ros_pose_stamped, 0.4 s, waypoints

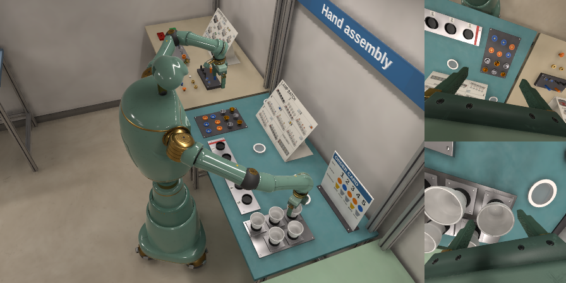R 538 -455 94, 0 0 -100, 87 50 0, 90. L 402 281 373, 1 0 -100, -6 100 0, 110. Base. Camera -170 -1174 1547, 24 64 -73, 94 -33 2
right_pose: {position: {x: 0.5385, y: -0.4554, z: 0.0937}, orientation: {x: -0.501, y: -0.865, z: 0.001, w: 0.002}}
right_gripper: {position: 0.0900}
left_pose: {position: {x: 0.4016, y: 0.2815, z: 0.3727}, orientation: {x: -0.028, y: 1.000, z: -0.001, w: 0.005}}
left_gripper: {position: 0.1100}
base: {forward: 0.0000, left: 0.0000, turn_left: 0.000}

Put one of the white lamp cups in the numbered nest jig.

right_pose: {position: {x: 0.5387, y: -0.4559, z: 0.0910}, orientation: {x: -0.501, y: -0.865, z: 0.001, w: 0.001}}
right_gripper: {position: 0.0670}
left_pose: {position: {x: 0.4016, y: 0.2814, z: 0.3726}, orientation: {x: -0.028, y: 1.000, z: -0.001, w: 0.005}}
